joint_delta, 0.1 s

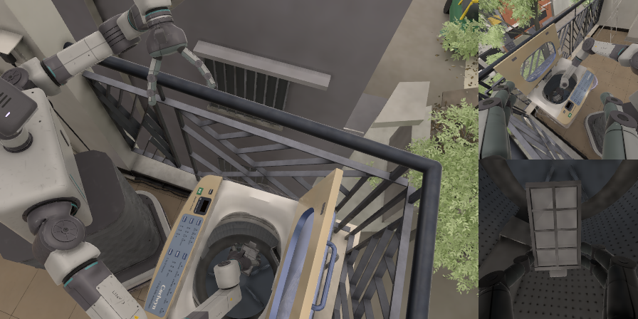R joints 61 72 -102 84 -64 8 35, 533 -407 628, 50 26 -83, -59 80 -11, 63, tips 0 -42 145, 12 38 146, -12 38 147. L joints 103 10 -43 73 -74 90 -125, 483 -112 1364, -8 -79 -61, -96 22 -15, 126, tips 0 75 145, 12 -74 147, -12 -74 147. Torso joints 215. Camera 397 -613 2001, 18 39 -90, 90 -43 0

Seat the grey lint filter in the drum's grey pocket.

R512498486499497487534485t500532492i500474494m500474494
